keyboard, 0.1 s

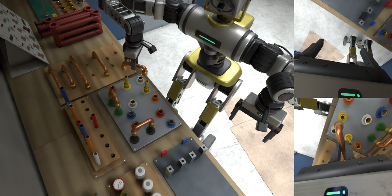R -29 724 711, 0 100 0, -30 0 -96, 14. L 357 639 361, 0 100 0, -75 0 66, 110. Base. Camera 1682, 3 81 59, 100 -4 0

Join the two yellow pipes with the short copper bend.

R> d2 f5 s5 q1 x14
